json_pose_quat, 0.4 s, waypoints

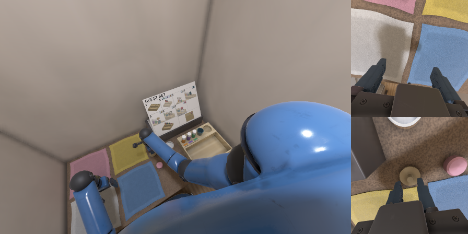R 510 -68 65, -1 0 -100, -100 0 1, 32. L 377 237 147, 0 0 -100, 1 -100 0, 94. Base. Camera 97 -37 911, 55 -31 -78, -49 -87 0
{"right": {"position": [0.510, -0.068, 0.065], "rotation": [0.003, 0.707, -0.707, -0.002], "gripper": 0.032}, "left": {"position": [0.377, 0.237, 0.147], "rotation": [0.001, -1.000, -0.004, 0.000], "gripper": 0.094}, "base": [0.000, 0.000, 0.000]}

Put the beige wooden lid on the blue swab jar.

{"right": {"position": [0.509, -0.067, 0.052], "rotation": [0.001, 0.707, -0.707, -0.001]}}
